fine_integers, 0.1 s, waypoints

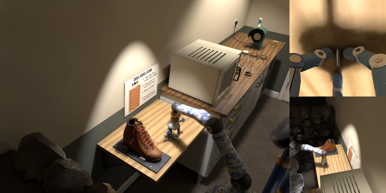R 568 -206 816, 2 6 -100, -57 82 3, 36, tips 0 -18 146, 16 10 147, -36 20 147. Base. Camera 128 1117 2038, 38 -75 -54, -88 -48 5
56820,-20633,81567,-9317,29617,745,3632,0,-1841,14647,1579,980,14673,-3612,2042,14682,0,0,0

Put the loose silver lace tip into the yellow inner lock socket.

56835,-20629,83110,-9326,29606,692,3645,0,-1859,14648,1638,997,14676,-3585,2032,14678,-3,34,1
